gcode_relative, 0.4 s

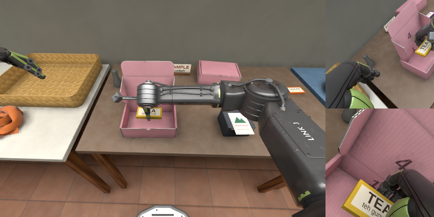R 510 62 103, -1 0 -100, 100 0 -1, 51, tips 16 13 125, 21 79 126, 4 79 125, -13 79 122, -28 90 109. L 393 378 345, -7 -15 -99, -90 43 0, 96, tips 15 12 123, 21 -104 125, 4 -107 125, -13 -107 122, -28 -103 103. Base. Head 0 49. Camera 101 3 593, 66 0 -75, 0 -100 0

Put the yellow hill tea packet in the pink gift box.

T1 G91 G1 X1.5 Y-0.1 Z-29.5 A0.0 B0.0 C0.0 S36.5
T1 M100 (thumb) -0.7 0.7 -1.0
